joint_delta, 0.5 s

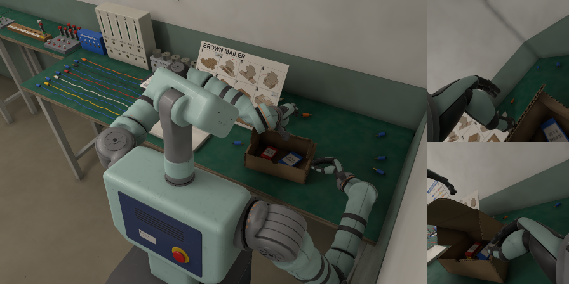R joints 17 26 8 96 107 -72 37, 510 -202 107, -4 94 -33, 100 5 3, 6, tips 13 30 104, 17 49 105, 3 48 105. L joints 107 28 -87 102 66 -96 129, 535 -87 239, 40 -6 -91, -90 14 -41, 55, tips 13 -6 104, 18 -74 106, 3 -74 105. Torso joints 236. Base. Camera -354 -361 1037, 60 40 -70, 51 -86 -5

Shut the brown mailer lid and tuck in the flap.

R502510502499506495504501t500500500i500500500m500500500 L502498500501501494506501t499501501i500500500m500500500 B500500500
